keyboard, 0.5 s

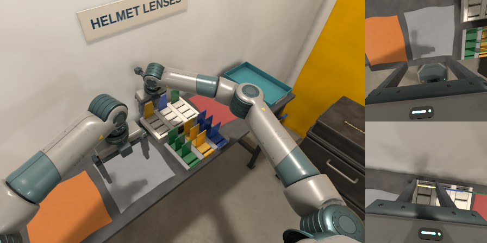R -153 742 719, -22 94 26, 77 0 64, 64. L -170 641 356, 0 100 0, 77 0 64, 128. Base. Camera 829, 1 76 65, 100 -1 0

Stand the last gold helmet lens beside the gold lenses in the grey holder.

R> x8
